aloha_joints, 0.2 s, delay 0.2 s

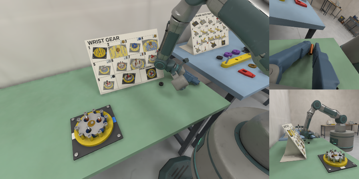R joints 15 59 101 -44 76 -28, 364 -261 23, -74 -50 -46, -63 75 20, 12. Torso joints 230. Camera 175 368 499, 57 -45 -69, -65 -76 -4
[0.261, 1.036, 1.763, -0.760, 1.331, -0.493, 0.14, 0.230]

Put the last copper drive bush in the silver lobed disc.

[0.261, 0.999, 1.784, -0.757, 1.341, -0.506, 0.09, 0.230]
